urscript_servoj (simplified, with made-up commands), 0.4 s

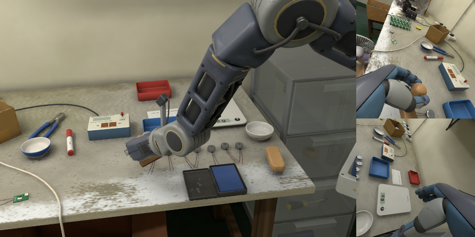R joints -19 0 1 131 -43 18 58, 590 -15 295, 0 0 -100, 100 0 0, 81, tips 13 -10 103, 18 89 104, 3 90 105, -11 90 102. L joints 56 55 26 109 129 29 -87, 744 349 104, 60 -68 -42, -57 -74 36, 23, tips 13 -22 104, 18 -57 105, 4 -58 105, -11 -53 102. Torso joints 517. Camera 218 869 574, 54 -69 -49, -80 -60 -2
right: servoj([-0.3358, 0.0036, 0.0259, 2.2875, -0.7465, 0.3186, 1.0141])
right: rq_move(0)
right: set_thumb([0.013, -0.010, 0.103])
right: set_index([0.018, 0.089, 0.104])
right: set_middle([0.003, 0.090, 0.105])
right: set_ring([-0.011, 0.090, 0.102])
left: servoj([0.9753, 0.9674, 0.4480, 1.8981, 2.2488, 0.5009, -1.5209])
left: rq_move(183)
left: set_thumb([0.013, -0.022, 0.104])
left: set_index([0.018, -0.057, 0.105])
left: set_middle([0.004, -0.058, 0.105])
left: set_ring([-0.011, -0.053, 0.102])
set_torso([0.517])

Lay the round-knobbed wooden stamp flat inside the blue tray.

right: servoj([-0.3358, 0.0049, 0.0259, 2.2890, -0.7533, 0.3164, 1.0209])
left: servoj([1.0855, 1.0566, 0.7741, 1.7866, 1.8313, -0.0013, -1.2724])
left: rq_move(229)
left: set_thumb([0.014, -0.038, 0.100])
left: set_index([0.017, -0.047, 0.102])
left: set_middle([0.004, -0.053, 0.104])
left: set_ring([-0.011, -0.051, 0.102])
set_torso([0.518])
